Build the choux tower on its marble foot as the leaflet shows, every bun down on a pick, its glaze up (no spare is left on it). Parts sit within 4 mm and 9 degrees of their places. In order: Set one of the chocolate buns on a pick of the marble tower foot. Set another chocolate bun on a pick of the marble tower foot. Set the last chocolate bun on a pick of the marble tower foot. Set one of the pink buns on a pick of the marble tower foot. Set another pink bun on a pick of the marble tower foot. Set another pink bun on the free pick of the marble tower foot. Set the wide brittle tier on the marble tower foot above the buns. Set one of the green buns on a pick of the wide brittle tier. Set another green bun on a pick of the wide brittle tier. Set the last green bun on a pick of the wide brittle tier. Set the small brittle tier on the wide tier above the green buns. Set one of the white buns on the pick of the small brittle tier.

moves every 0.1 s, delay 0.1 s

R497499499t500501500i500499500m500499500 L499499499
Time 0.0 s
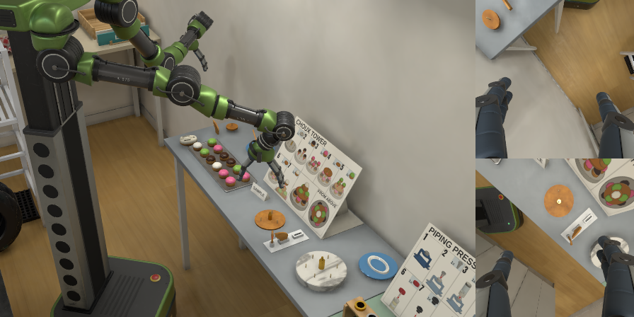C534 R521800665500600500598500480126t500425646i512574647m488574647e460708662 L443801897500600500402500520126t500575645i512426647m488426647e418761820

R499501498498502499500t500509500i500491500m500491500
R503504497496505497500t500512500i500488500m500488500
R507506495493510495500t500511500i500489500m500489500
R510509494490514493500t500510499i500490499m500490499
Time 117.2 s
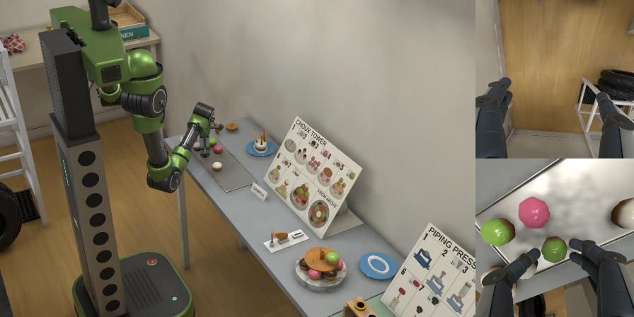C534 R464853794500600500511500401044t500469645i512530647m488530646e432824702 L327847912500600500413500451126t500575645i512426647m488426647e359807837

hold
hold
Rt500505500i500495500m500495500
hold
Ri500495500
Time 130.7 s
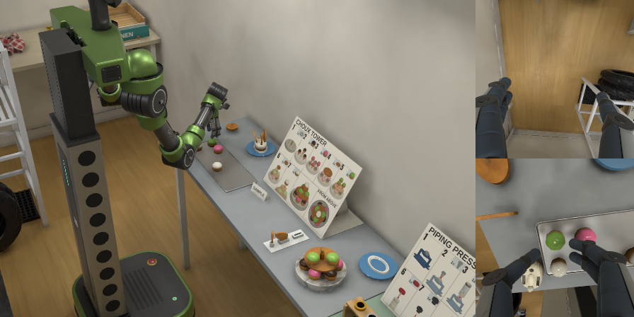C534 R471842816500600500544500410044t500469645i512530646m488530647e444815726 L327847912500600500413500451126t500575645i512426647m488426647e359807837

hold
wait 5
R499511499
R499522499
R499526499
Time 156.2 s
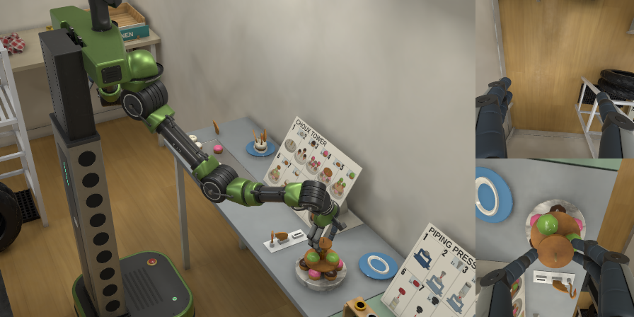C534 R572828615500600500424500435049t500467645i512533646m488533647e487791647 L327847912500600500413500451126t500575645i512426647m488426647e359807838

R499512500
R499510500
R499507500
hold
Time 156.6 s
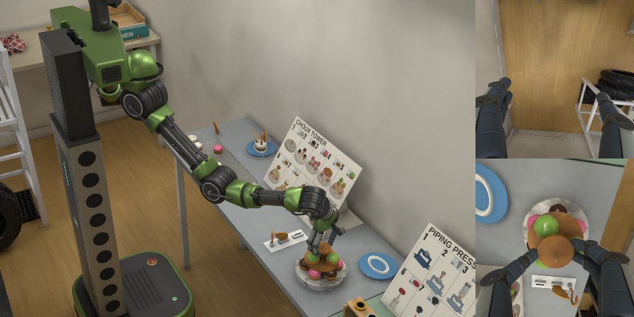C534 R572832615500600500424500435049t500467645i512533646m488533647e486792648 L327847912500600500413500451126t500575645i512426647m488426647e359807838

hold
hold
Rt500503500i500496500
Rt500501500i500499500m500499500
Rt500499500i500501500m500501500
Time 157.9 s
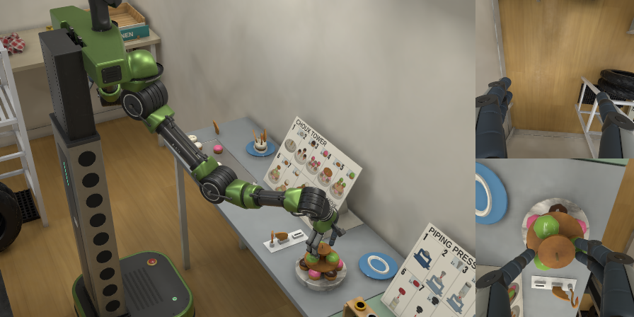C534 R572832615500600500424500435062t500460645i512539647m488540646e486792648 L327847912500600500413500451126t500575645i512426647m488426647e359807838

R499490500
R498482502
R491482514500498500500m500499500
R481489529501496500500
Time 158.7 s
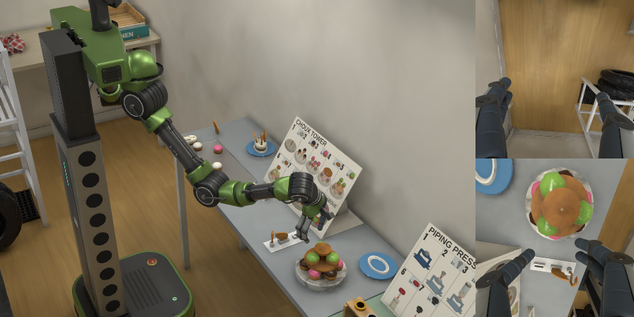C534 R561828633501600500429500429062t500460645i512539647m488539646e477805658 L327847912500600500413500451126t500575645i512426647m488426647e359807837

R466505556501492501500
R466506556501492501500
R466506555501492501500
R466506555501492500500
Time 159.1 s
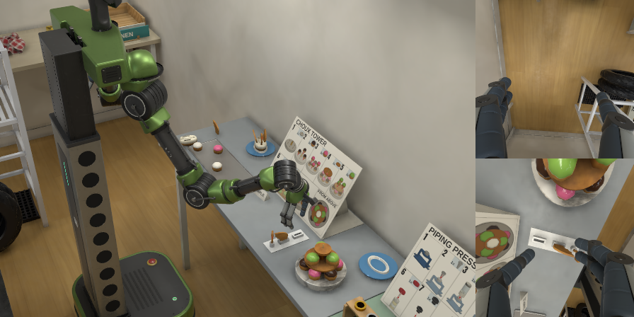C534 R548830654500600500437500422062t500460645i512539647m488539646e467814668 L327847912500600500413500451126t500575645i512426647m488426647e359807837

R466506556500492500500
R466506556500493500500
R466506556501493501500
R466506555501492501500
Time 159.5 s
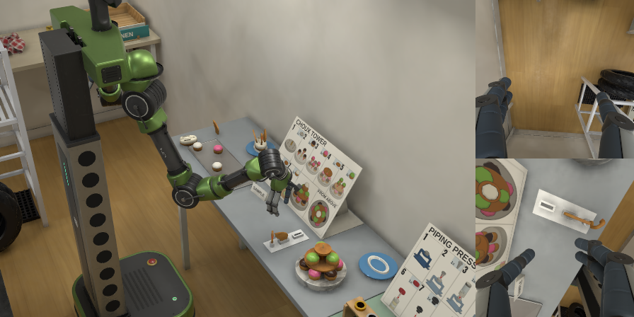C534 R536832674500600499444500417062t500460645i512539647m488539646e455821678 L327847912500600500413500451126t500575645i512426647m488426647e359807837

R466506555501492501500
R466506554501492500500
R466506555501492500500
R466505555501492500500
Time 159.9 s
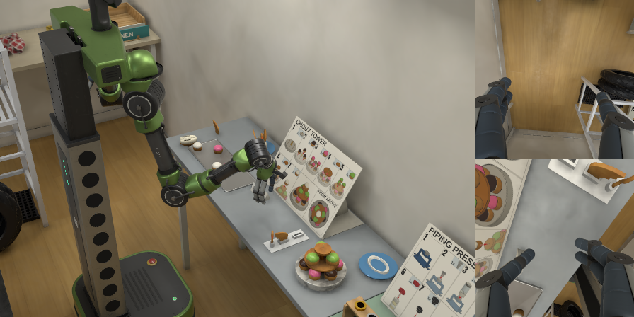C534 R524834694500600500453500412062t500460645i512539647m488539646e443824684 L327847912500600500413500451126t500575645i512426647m488426647e359807838

R466505555501492500500
R466506554501493501500
R466506554501493500500
R466506555501493500500
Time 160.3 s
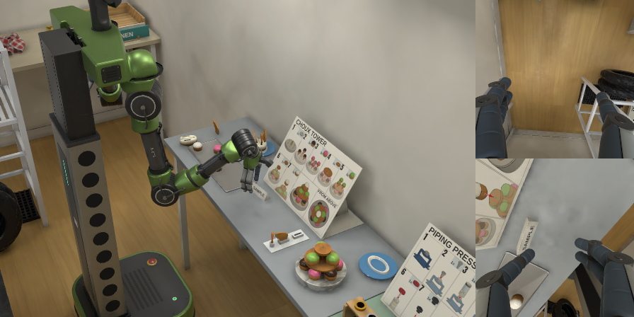C534 R512836714500600499461500408062t500460645i512539647m488539646e432826687 L327847912500600500413500451126t500575645i512426647m488426647e359807837

R466506555501492500500
R466506555501492501500
R467506554501492501500
R466506555501492500500
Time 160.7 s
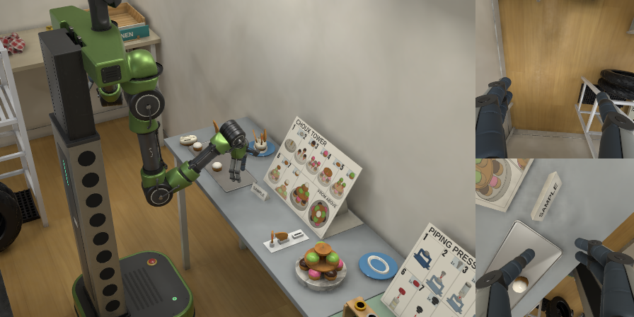C534 R499838734500600499470499404062t500460645i512539647m488539646e426826687 L327847912500600500413500451126t500575645i512426647m488426647e359807837

R467505555501492500500
R466505555501492500500
R467506554501493500500
R467507553501493500500
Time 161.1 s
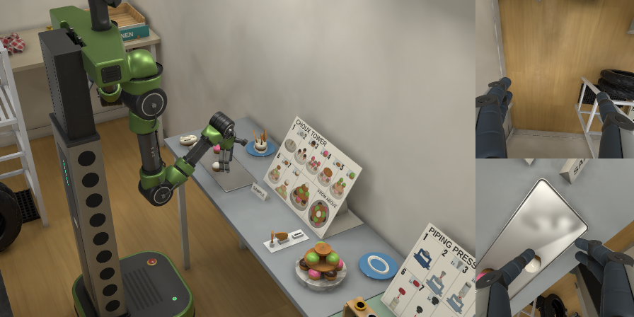C534 R487840754500600499480499402062t500460645i512539647m488539646e426826687 L327847912500600500413500451126t500575645i512426647m488426647e359807837

R472507545501494500500
R479506534501495500500
R488503519
R495501508
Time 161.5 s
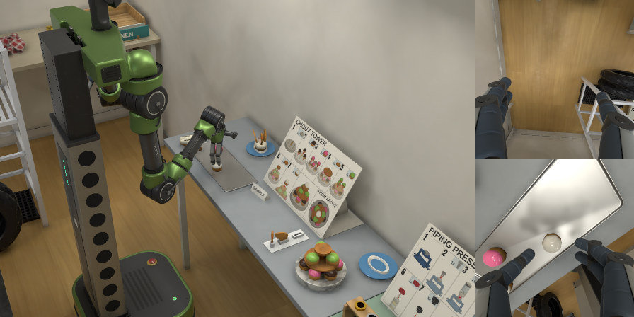C534 R479843768501600500486500401062t500460645i512539647m488539646e428826690 L327847912500600500413500451126t500575645i512426647m488426647e359807837

hold
hold
hold
hold
hold
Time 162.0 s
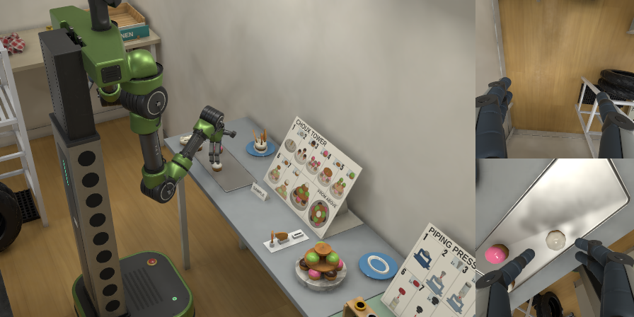C534 R478843768500600500486500401062t500460645i512539647m488539646e428826690 L327847912500600500413500451126t500575645i512426647m488426647e359807837

hold
hold
R500499498
hold
hold
R500500498
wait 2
R499510499t500504500i500496500m500496500
R499520499t500505500i500495500m500495500
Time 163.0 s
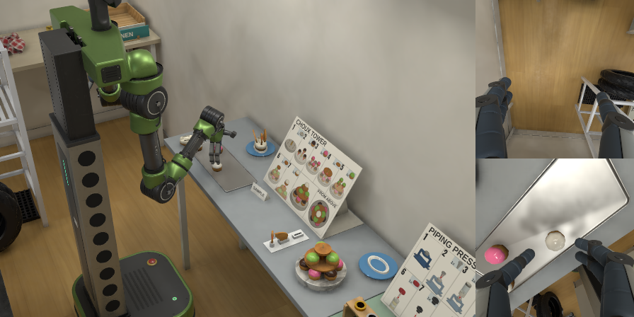C534 R479844768500600500486500401061t500461645i512538647m488539646e428826690 L327847912500600500413500451126t500575645i512426647m488426647e359807837

R499525499t500505500i500495500m500495500
R500522498t500505500i500495500m500495500
R500518498t500502500i500499500m500499500
R500513499t500505499i500496499m500496499
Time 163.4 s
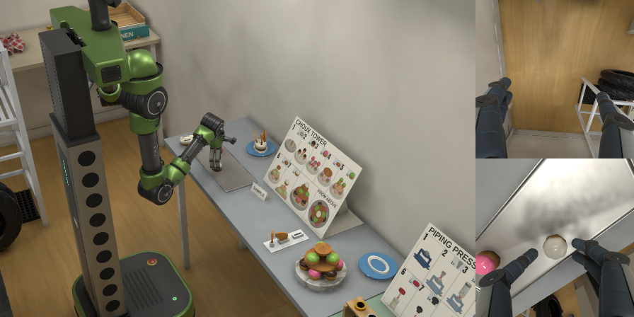C534 R479852768500600500486500401050t500466645i512533647m488533647e425826687 L327847912500600500413500451126t500575645i512426647m488426647e359807837

R499508499t500501500i500499500m500499500
Rt500504500i500496500m500496500
Rt500501500i500499500m500499500
Rt500500501m500499500
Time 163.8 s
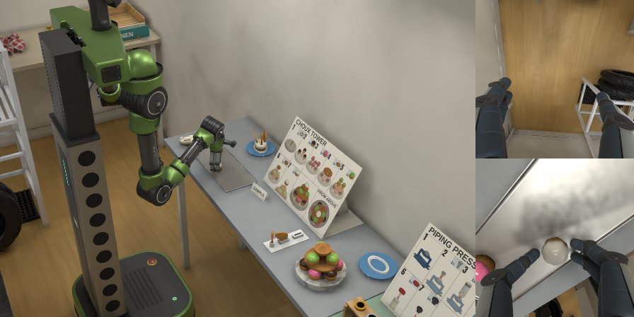C534 R478854768500600500486500401045t500469646i512530646m488531646e425826686 L327847912500600500413500451126t500575645i512426647m488426647e359807837

hold
Rt500504500i500496500m500496500
Rt500505500
Rt500506499i500496500m500496500
Rt500505500i500496500m500496500
Rt500502500i500496500m500496500
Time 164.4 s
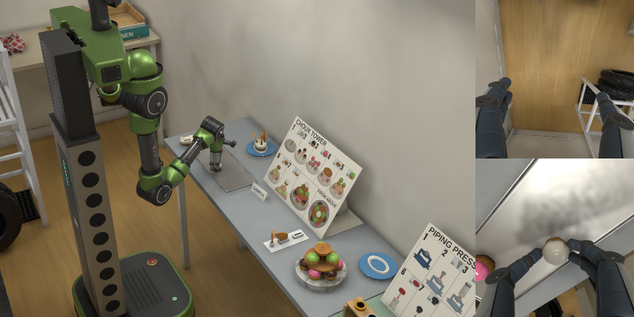C534 R478854768500600500486500401037t500474645i512527646m488527646e425826686 L327847912500600500413500451126t500575645i512426647m488426647e359807837

Rt500501500i500500501m500500501
R500500499t500503499i500499500m500499500
hold
R500498499t500504499i500497499m500497499
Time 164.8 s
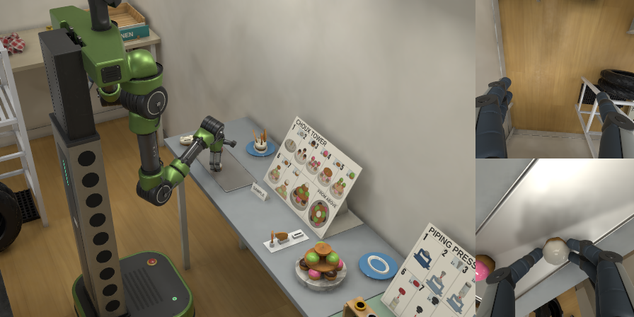C534 R478854768500600500486500401035t500474645i512526647m488527647e425826686 L327847912500600500413500451126t500575645i512426647m488426647e359807837

R500488499
R501478496
R508474485500502501500
R516478471500504501500
